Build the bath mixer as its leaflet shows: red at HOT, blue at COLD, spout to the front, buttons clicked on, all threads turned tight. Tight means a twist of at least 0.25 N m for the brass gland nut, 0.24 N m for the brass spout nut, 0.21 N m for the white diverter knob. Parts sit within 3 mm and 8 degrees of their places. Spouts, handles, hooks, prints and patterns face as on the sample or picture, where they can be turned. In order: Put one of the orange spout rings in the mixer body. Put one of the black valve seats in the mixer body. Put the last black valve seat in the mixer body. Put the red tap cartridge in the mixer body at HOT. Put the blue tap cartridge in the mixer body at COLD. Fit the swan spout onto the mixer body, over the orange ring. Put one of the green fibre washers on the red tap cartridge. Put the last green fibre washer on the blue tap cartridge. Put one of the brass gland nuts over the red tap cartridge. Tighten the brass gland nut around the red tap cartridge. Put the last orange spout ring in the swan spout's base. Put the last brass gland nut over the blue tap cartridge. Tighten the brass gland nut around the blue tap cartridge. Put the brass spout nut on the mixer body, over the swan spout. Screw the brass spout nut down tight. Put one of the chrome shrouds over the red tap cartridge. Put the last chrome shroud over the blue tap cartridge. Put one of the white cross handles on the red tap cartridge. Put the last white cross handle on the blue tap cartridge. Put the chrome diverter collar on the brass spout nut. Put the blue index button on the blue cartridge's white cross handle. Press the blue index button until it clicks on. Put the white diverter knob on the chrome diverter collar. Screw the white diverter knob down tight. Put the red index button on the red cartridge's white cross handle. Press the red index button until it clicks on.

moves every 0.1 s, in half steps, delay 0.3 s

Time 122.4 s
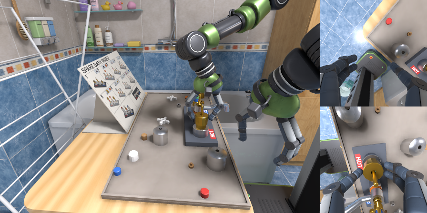C526 R533573389490599499401490492049t500466645i512532646m488532647e590479425 L554564334500600500448500586074t500546645i512455646m488455647e644500349

R501496504502330499500
R501498504502328499500
R501498504503328501500
R501498504503328501500
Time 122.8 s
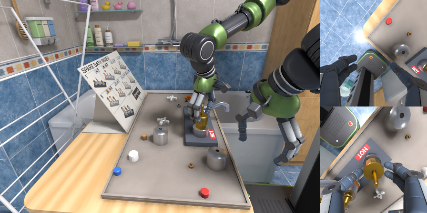C526 R533573389495599491444490418049t500466645i512532646m488532647e592478421 L554564334500600500448500586074t500546645i512455646m488455647e644500349

R501498504503330501500
R501498502501330502500
R501498502501330502500
R501498502501330502500
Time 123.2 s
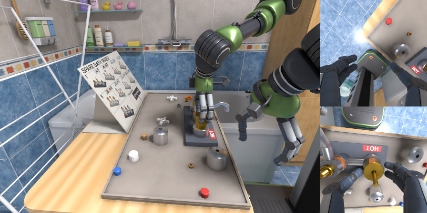C526 R533573389503599490529490405049t500466645i512532646m488532647e602486424 L554564334500600500448500586074t500546645i512455646m488455647e644500349

R501498502499330503500
R501498502500338504500
R499496503498348505500
R498496501498372505500
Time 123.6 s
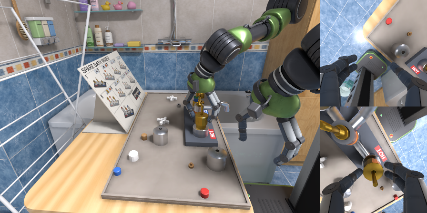C526 R533573389511599496592489463049t500466645i512532646m488532647e612493432 L554564334500600500448500586074t500546645i512455646m488455647e644500349

R496496501498412505500
hold
hold
hold
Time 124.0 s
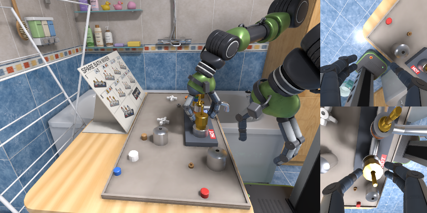C526 R533573389509600503594490532049t500466645i512532646m488532647e616495437 L554564334500600500448500586074t500546645i512455646m488455647e644500349

hold
hold
hold
R503500501500510500500t500505500i500495500m500495500
